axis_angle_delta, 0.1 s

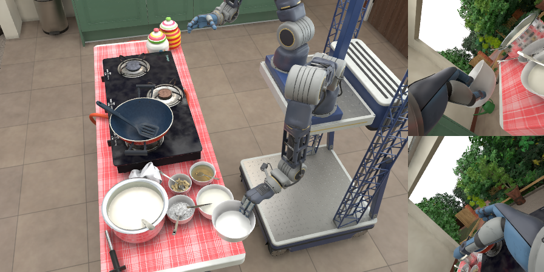R 580 -208 450, 29 95 9, 96 -29 2, 81, tips 13 -10 103, 18 89 104, 3 90 105, -11 90 102. L 597 472 155, 47 19 -86, -80 -31 -51, 0, tips 14 -32 104, 18 -42 105, 3 -41 104, -11 -41 102. Camera 909 1108 1247, -17 -66 -73, -97 24 1

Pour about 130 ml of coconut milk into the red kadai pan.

right position: 0.0 0.0 0.0
left position: 0.8 -2.6 4.4; rotation: -0.02 0.05 -1.00 2.3; gripper: 0.0; thumb: 0.3 -3.3 -2.0; index: -0.2 2.2 -1.2; middle: 0.1 0.5 -0.3; ring: 0.1 0.3 -0.2
